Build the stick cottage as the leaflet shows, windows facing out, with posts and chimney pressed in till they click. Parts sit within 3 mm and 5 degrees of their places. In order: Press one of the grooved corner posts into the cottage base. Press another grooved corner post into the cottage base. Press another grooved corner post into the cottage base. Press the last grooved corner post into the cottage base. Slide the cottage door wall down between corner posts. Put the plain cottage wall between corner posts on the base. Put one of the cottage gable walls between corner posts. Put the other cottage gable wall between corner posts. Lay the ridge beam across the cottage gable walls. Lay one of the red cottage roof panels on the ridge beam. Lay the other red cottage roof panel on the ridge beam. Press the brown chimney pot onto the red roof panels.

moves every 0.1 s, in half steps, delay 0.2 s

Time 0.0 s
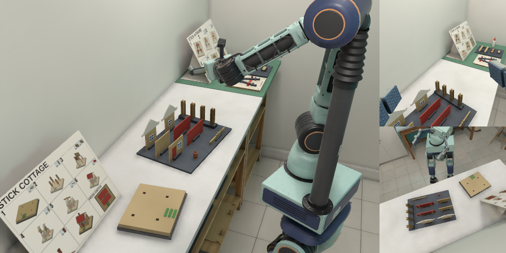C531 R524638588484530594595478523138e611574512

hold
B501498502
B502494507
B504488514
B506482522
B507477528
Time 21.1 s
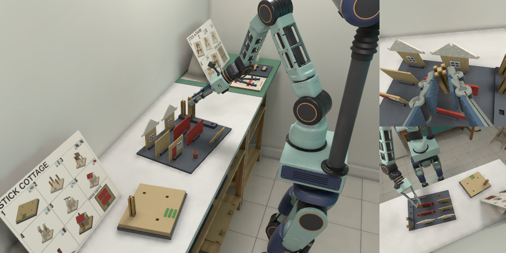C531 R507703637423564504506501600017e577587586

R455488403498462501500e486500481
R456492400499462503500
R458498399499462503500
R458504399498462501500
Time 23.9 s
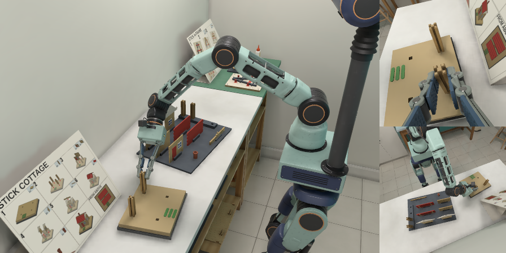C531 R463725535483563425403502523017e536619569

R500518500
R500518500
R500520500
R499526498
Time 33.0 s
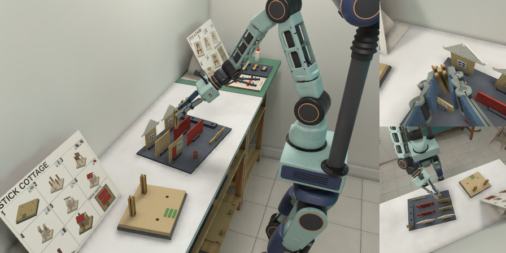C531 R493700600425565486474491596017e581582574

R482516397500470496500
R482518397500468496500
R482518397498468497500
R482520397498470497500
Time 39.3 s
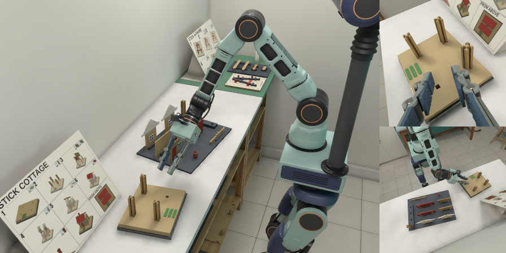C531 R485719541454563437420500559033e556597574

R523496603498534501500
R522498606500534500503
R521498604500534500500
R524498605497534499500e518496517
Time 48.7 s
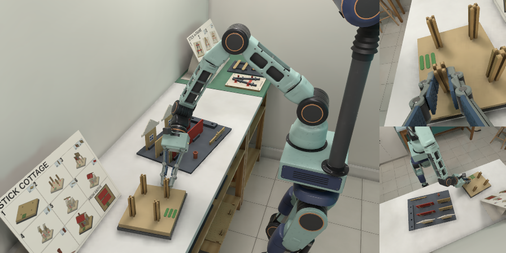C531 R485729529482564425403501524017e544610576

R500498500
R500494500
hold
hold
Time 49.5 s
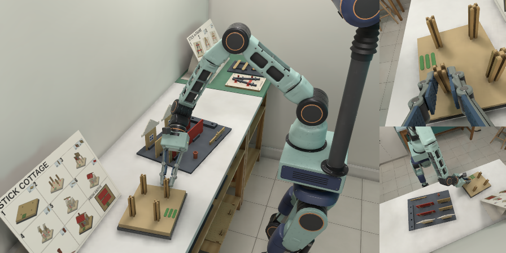C531 R485728529483565426403501524025e545609575

hold
hold
R504484519
R508470537
R512470551500502500500
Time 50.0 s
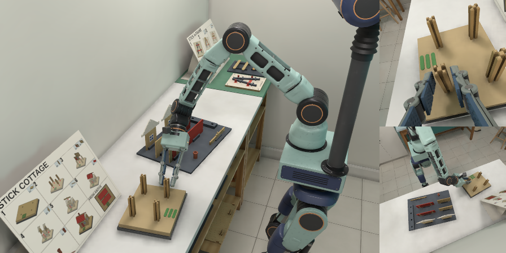C531 R485728529483565426403501523030e545609575

R514478557500504500500
R515478575500506500500
R517476593500508500496
R515466601500510500500
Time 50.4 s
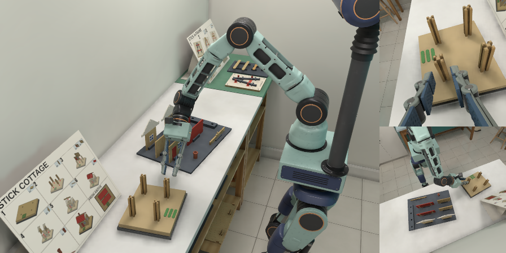C531 R487722539481565426403501525030e549605578

R515460601499510498497
R517464602499510498500
R519480605500510500500
R521494609502510499500
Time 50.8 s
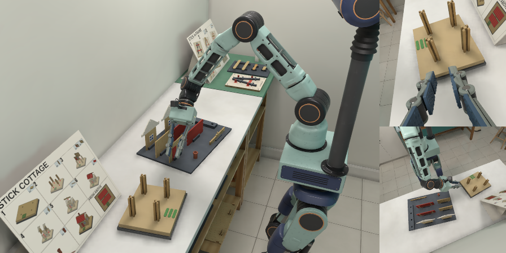C531 R490714563475565428406501533024e557601586

R523506608502510499500e506516536
R522516606502512499500
R521524604502512499500
R523528603502512499500
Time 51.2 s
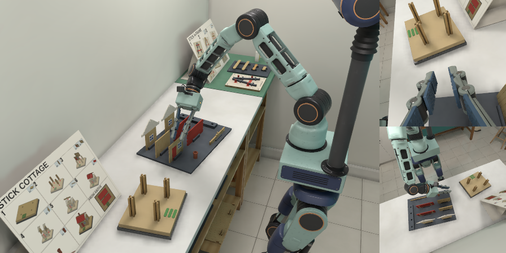C531 R494712584471566430408501540024e559602592

R522530594502512499500
R516528572502510499500
R508524549502508499500
R504514521
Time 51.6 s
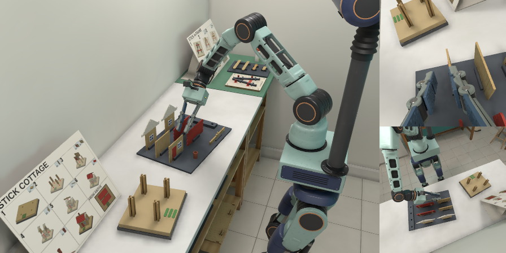C531 R499719608465566434412501548024e560611604

R501506506
hold
hold
R494510490
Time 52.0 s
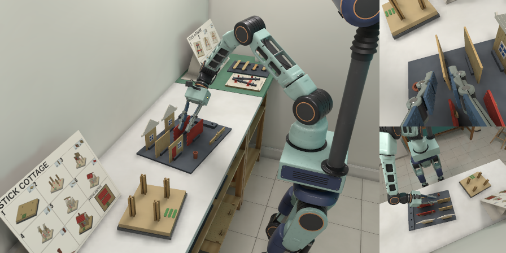C531 R499722612463567435414501551024e560612606

R487522478
R484526474
R487524478
R488522479500502500500
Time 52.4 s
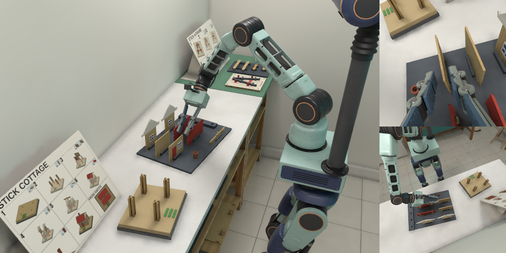C531 R498725609463567435414501550024e559613606

R489520481
R494512490
R498502497
hold
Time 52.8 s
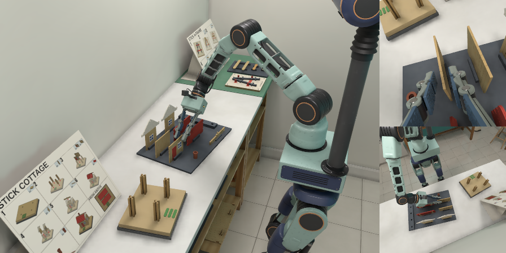C531 R495729605463567436414502551024e557615605

R500498500500500500476
hold
hold
hold
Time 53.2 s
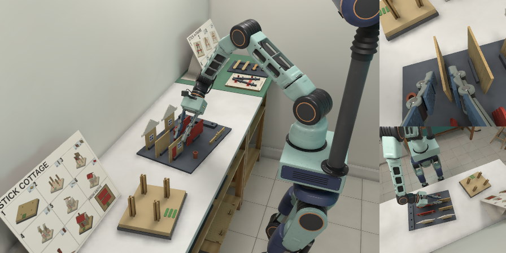C531 R495729605463567436414501551021e557615605

hold
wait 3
R500496500
R500494500
R500492500502500499500
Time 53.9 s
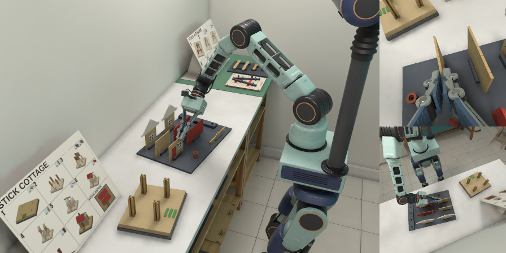C531 R495729605463567436414501551003e557615605

R500492500
R500492500502500499500
hold
hold
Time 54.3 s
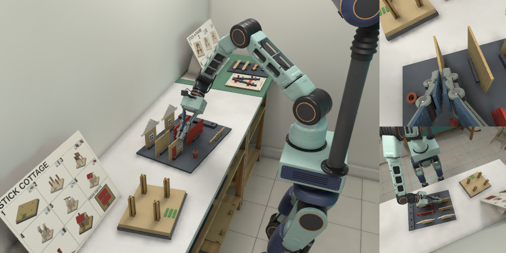C531 R495728605463568436414502551003e557614604

hold
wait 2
R500496500502500499500
hold
R502496499
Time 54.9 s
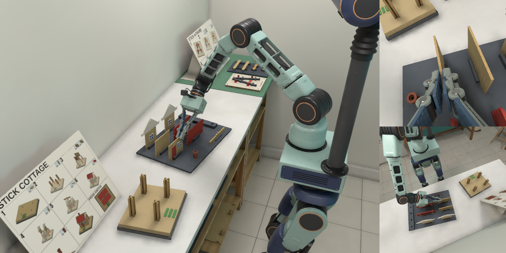C531 R495728605464568437414502551003e557614604

R502496499502500499500
hold
hold
R499496498
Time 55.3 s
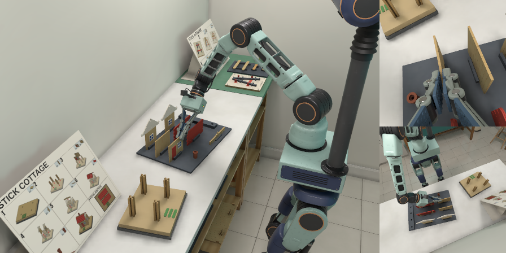C531 R495728605464569438414502551003e557613603

R499496498502500499500
hold
hold
hold
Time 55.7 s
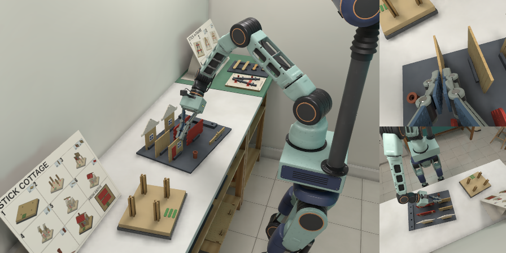C531 R495728605465570438414502551003e556613602

R502494499502500499500
hold
R500496500
R500498500502500499500
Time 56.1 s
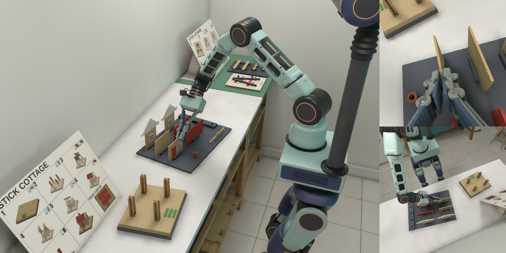C531 R495728604465571439414502551003e556612602

hold
hold
R501494502
R500494500502500499500
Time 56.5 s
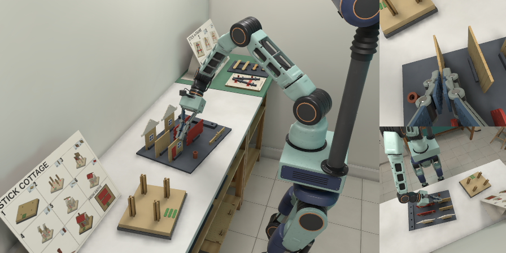C531 R495728604466572440414502551003e556612601

hold
R500496500502500499500
hold
R500496500502500499500
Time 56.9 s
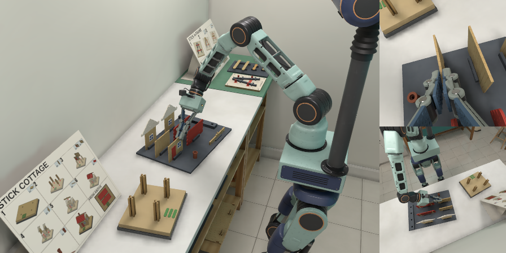C531 R495728604466572440414502551003e556611601

hold
hold
R503496501502500499500
hold
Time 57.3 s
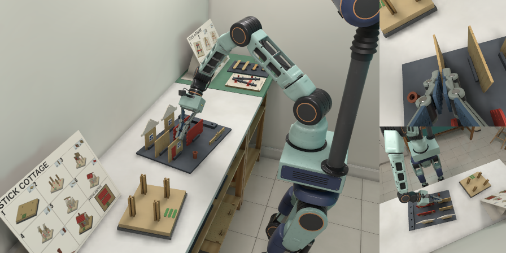C531 R494728604466573441414502551003e556611600

R500494500
R500494500502500499500
hold
hold
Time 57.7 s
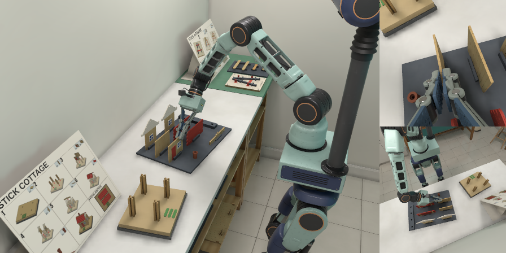C531 R494727604467574441414502551003e556611599

R502496499502500499500
hold
hold
R500496500502500499500
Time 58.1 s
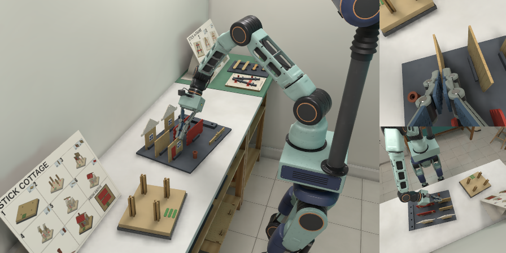C531 R494727604467575442414502551003e556610599

hold
hold
R502496499
R502496499502500499500
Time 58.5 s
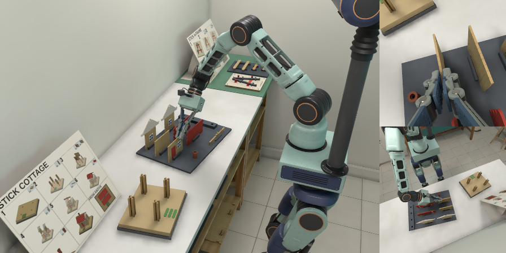C531 R494727604468576443414502551003e556609598

hold
R499494498
R499494498502500499500
hold
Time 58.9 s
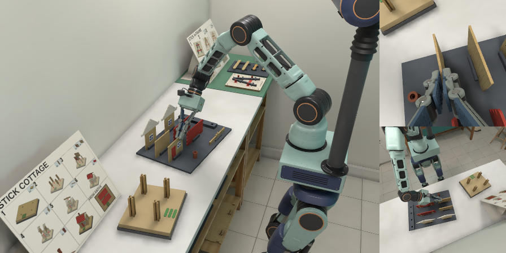C531 R494727604468576444414502551003e556609597

hold
hold
R500496500502500499500
hold
R502494499
